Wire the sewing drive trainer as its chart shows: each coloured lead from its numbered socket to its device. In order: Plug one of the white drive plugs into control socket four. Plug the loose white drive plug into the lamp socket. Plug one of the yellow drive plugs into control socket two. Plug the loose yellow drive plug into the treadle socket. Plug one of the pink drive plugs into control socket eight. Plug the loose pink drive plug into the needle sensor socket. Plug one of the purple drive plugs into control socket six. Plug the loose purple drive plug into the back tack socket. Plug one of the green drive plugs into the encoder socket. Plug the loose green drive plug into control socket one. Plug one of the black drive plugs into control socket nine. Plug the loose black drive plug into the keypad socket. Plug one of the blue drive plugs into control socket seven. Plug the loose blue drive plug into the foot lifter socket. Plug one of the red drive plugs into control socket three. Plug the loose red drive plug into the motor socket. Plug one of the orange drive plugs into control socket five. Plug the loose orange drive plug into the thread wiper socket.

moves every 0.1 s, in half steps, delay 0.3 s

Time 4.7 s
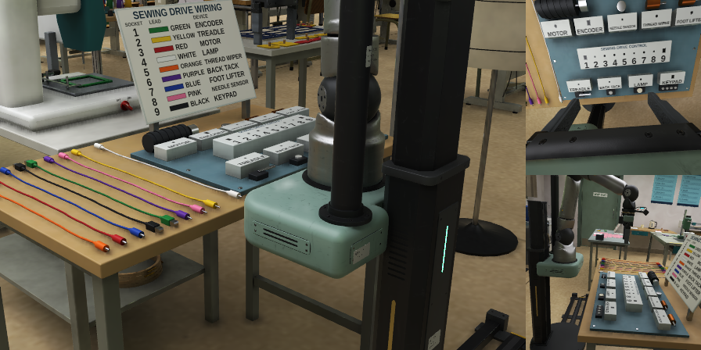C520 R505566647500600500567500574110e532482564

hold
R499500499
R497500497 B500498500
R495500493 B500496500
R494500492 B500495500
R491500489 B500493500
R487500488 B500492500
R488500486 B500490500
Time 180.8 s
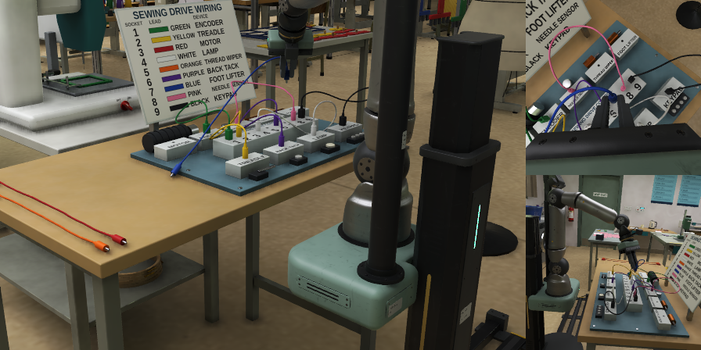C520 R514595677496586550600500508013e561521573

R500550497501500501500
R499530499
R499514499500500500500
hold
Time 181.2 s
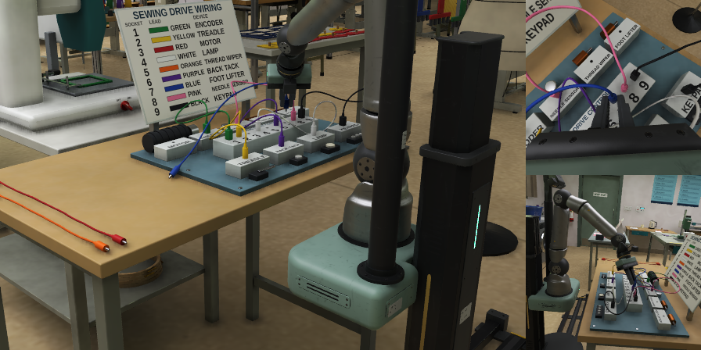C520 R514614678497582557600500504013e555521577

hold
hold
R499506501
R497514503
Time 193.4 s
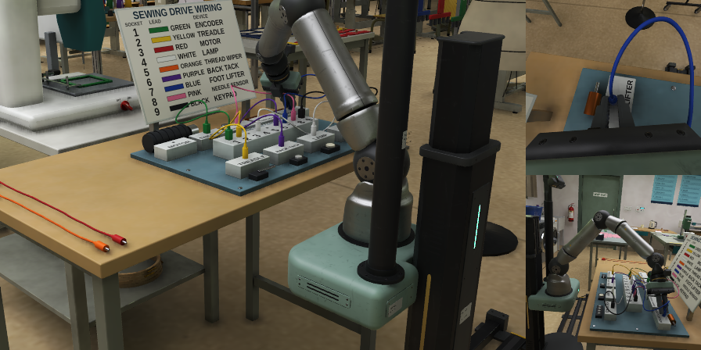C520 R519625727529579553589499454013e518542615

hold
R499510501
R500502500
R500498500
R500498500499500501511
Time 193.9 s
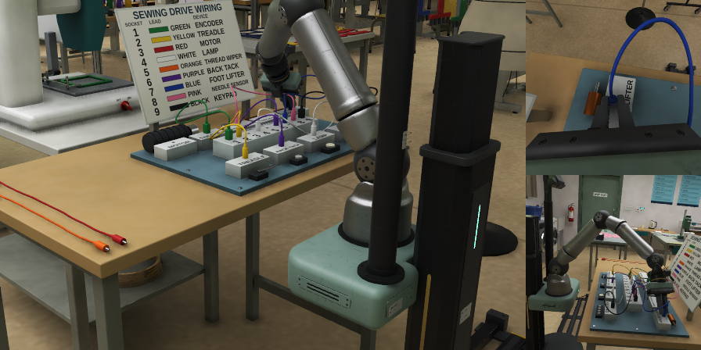C520 R519625727529579554589499454013e518542614

hold
hold
hold
R500498500
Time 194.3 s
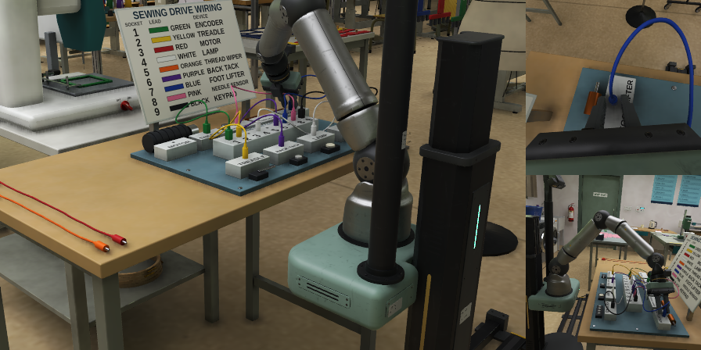C520 R519625727528580553589499454024e519542615

R499484501
R499466501
R500446500499498501500
R499428499496496504504
R499412499492490506500
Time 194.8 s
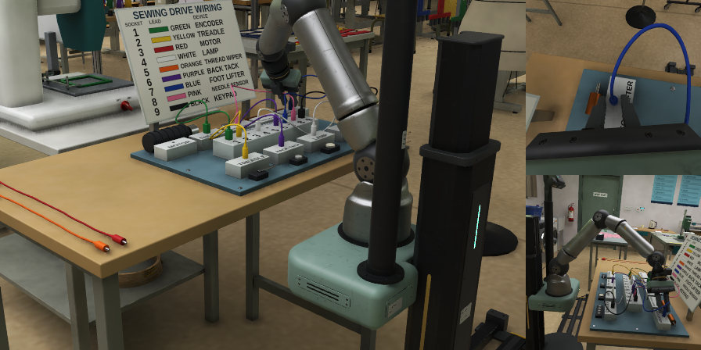C520 R519623727528580553589499454024e519541614

R497404497486486506500
R494400489483484507500
R486406477483482507500
R475422453482480505500
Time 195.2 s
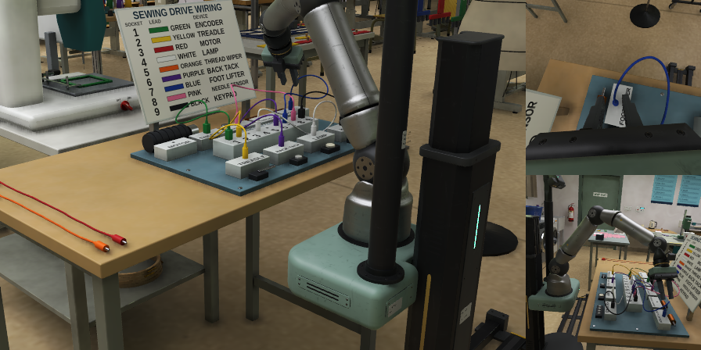C520 R519606727523583550591500459028e526537612

R461444430479480505500
R451468413480482504500
R449490407482484502500
R448500402482484502500
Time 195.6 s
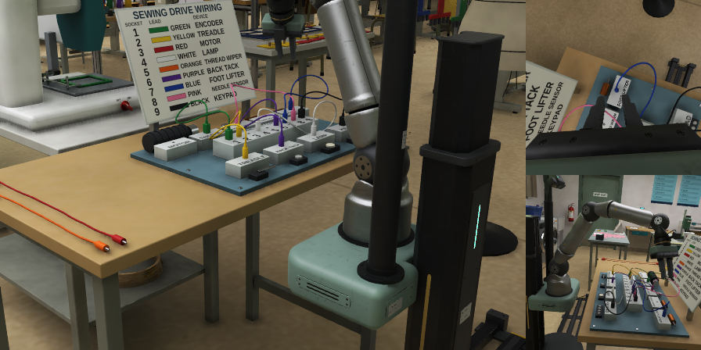C520 R514586719512591541596499473028e534533609

R449502404483484501500
R449502404485486502500
R449502404483486504500
R451502402482484502500
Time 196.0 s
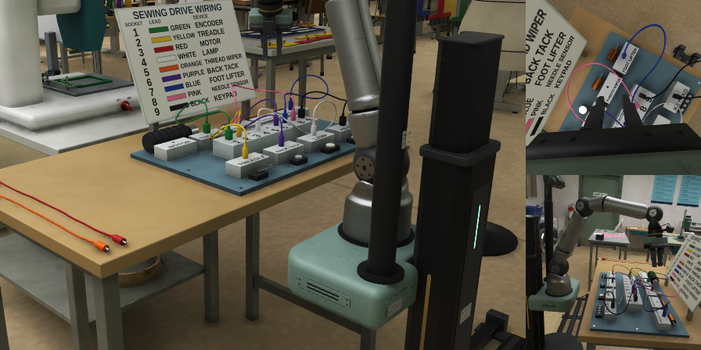C520 R503584698505596529599499486028e537528600

R448502402483484501500
R448502402483486501500
R451502402482486500500
R452500404483484498500
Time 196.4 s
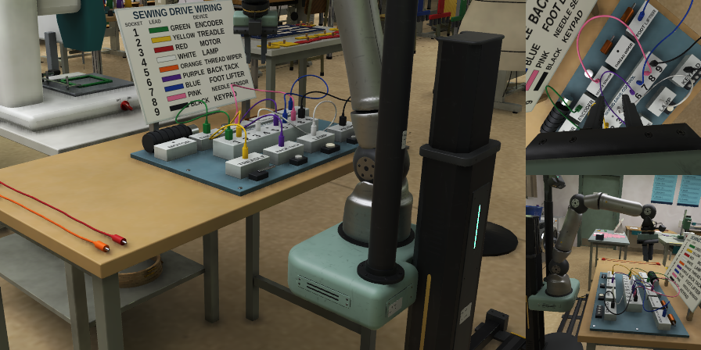C520 R492584676501598517600499498028e541525591

R451500402483484498500
R451500402483484498500
R452502404484484497500
R452500404484486497500
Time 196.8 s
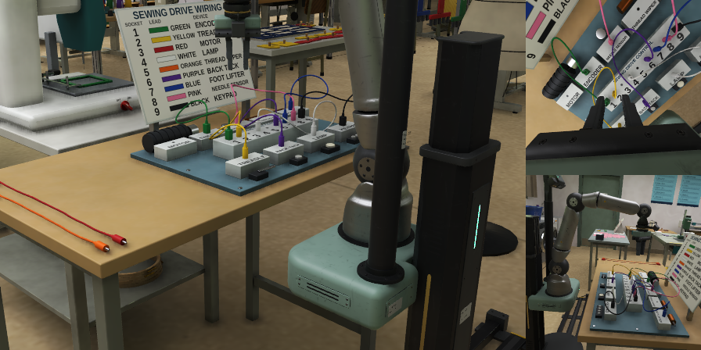C520 R481584654500600505600499510028e542523585

R452500404483486495500
R452504404481484497500
R452508404483484498500
R452512404484484497500
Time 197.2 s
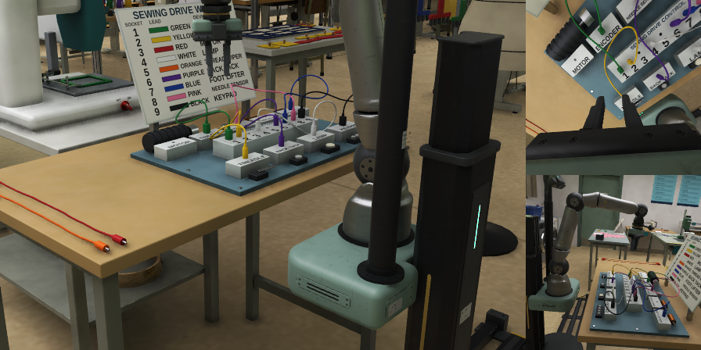C520 R470584632503600493598499521028e541523583

R452518404483484495500
R454526408484484494500
R455530409484486494500
R455536409484486494500
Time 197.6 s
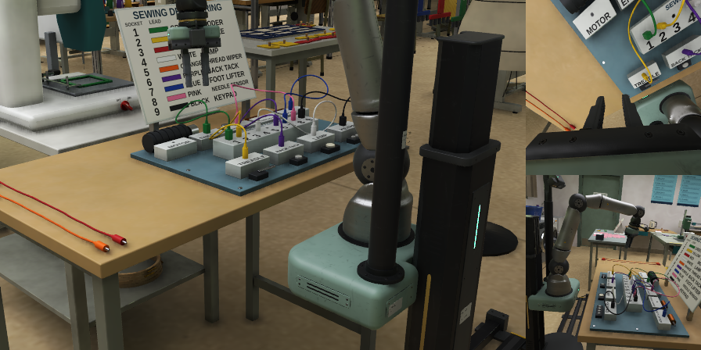C520 R459586611508598481594499534028e537524582

R458540412484484494500
R458542412484484494500
R458542415485484492500
R458544415485486492500
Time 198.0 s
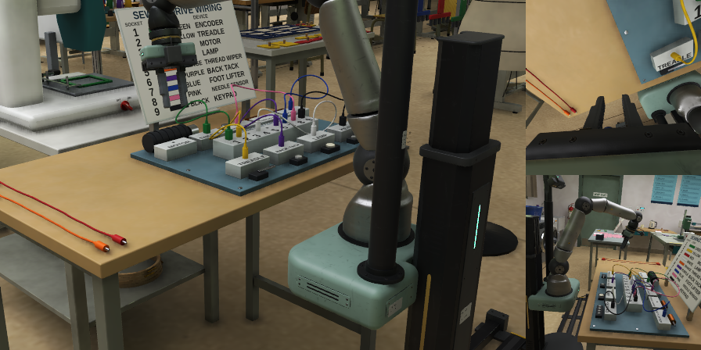C520 R449594590516594471589499545028e528527582

R457544413485486492500
R458542415487484491500
R458542415487484491500
R461542414487486491500
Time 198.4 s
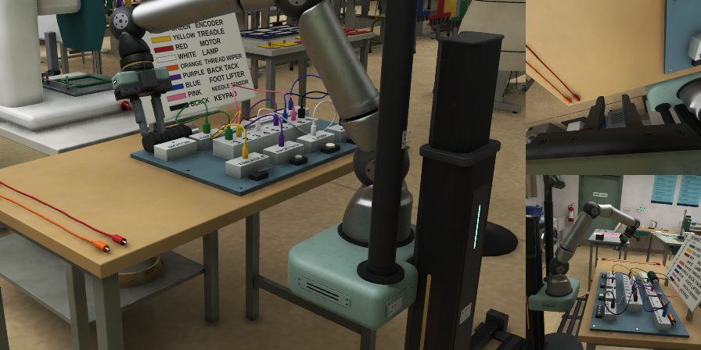C520 R440603571525589463583499555028e515532582

R460544416488486489500
R460544416488484489500
R460540419487486491500
R466534430488488492500
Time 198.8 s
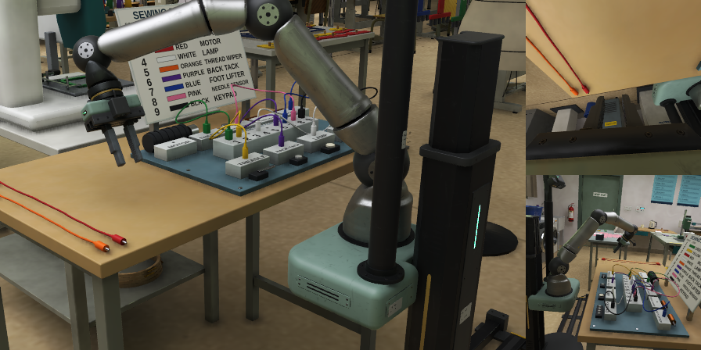C520 R431613551537583458576499565028e499542580

R474528445493490493500
R484520461496494496500
R490512475496496499500
R494506489
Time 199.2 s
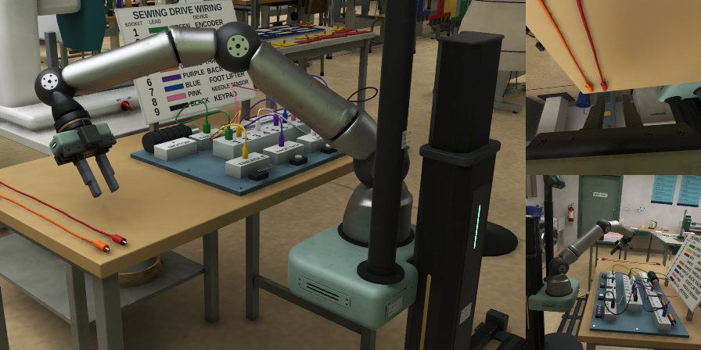C520 R423621535547576456569499573028e484557575

hold
hold
hold
R507504495497500495503
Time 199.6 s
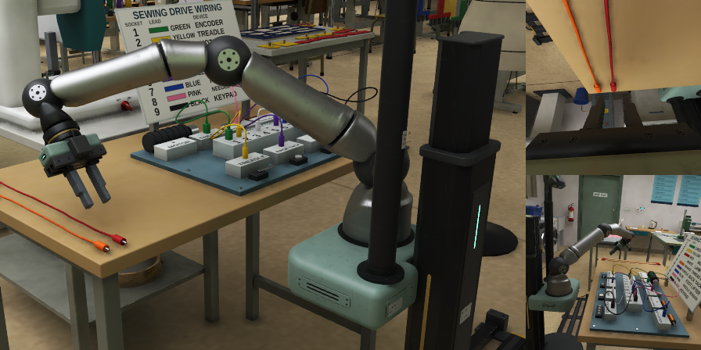C520 R421624530550575456567500575028e479564572

R513508488492500491500
R520514480489502488500
R526518477486502485500
R527524476486500485500
R526528477488500487500
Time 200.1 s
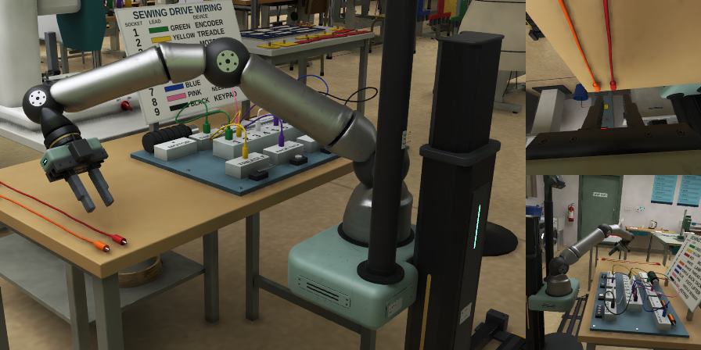C520 R423625528553570453567500574031e479565572

R523528480491502489500
R518528486494502495500
R515528486497500497500
R511526491
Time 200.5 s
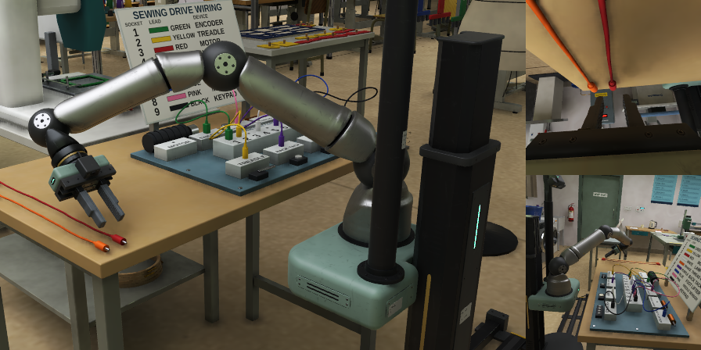C520 R429631523560560446567499574031e477567573

R505516494
hold
R500502500
R500500500500500500469
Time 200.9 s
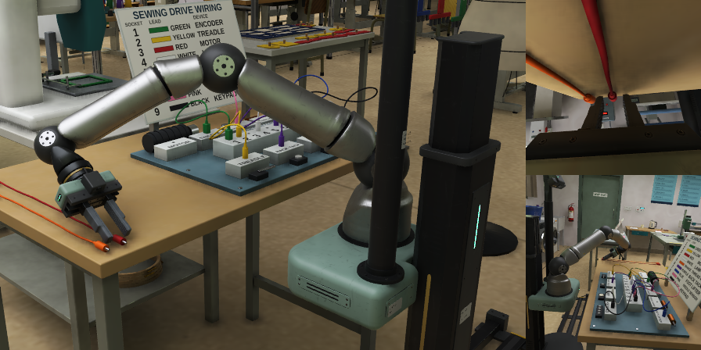C520 R431636520561557445567500574031e477568574

R500500500
hold
hold
hold
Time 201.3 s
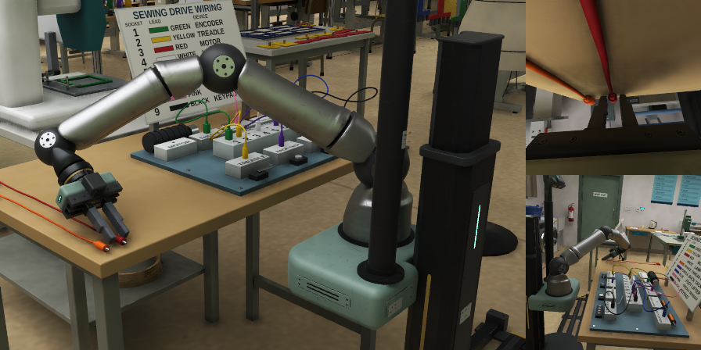C520 R431637520561557445568500574013e477568574

hold
R503482508503500503500
R508460518505500507500
R515442535511500512500
R521434551517500517500
R528428562521500521500
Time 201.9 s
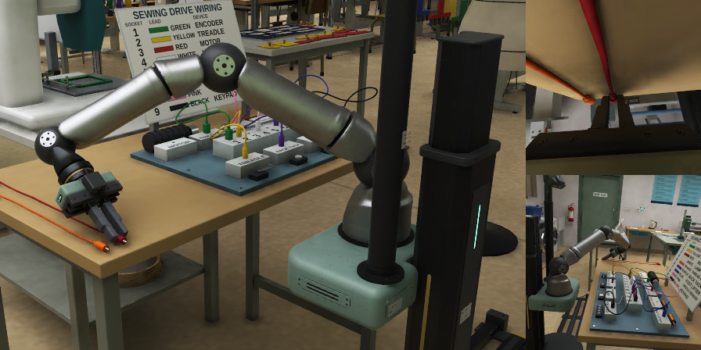C520 R432635521560558445567499574013e478567574

R529428569524500524500
R529428569524498527500
R530426572524498527500
R530426572524500524500
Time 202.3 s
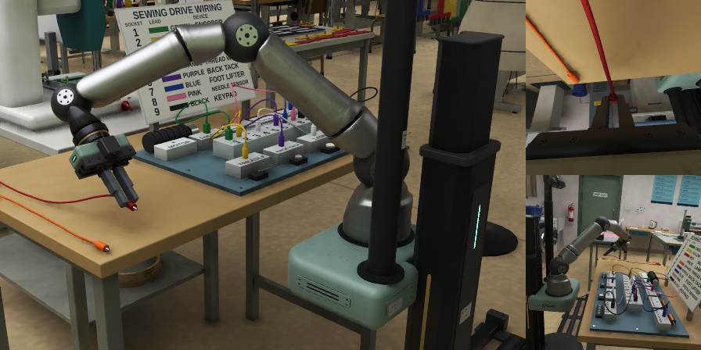C520 R436621531552571452568500573013e490550576

R530428572524500524500
R530432575526500525500
R531434579526500525500
R534442584524500524500
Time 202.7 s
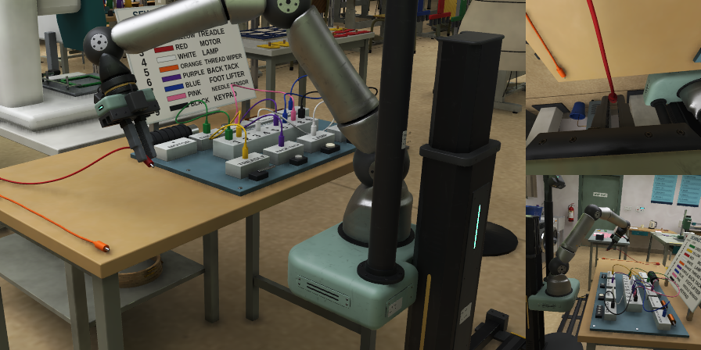C520 R443605547535588467568500574013e510534576

R538450590524500524500
R541462593523498523500
R544472595521498521500
R544482598521500521500
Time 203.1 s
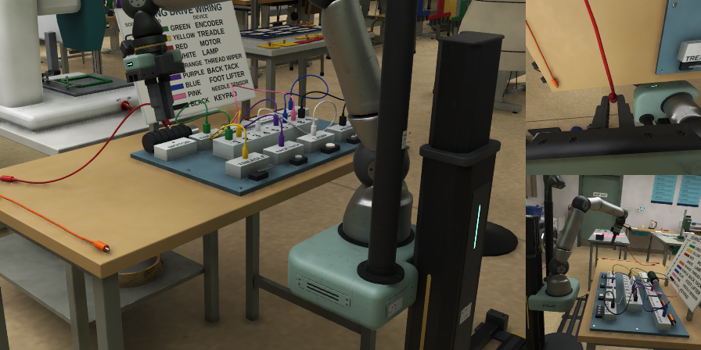C520 R450590565517597485568500573013e530525574

R544488598520500520500
R544494598518500519500
R545496599518500519500
R547494601518500519500
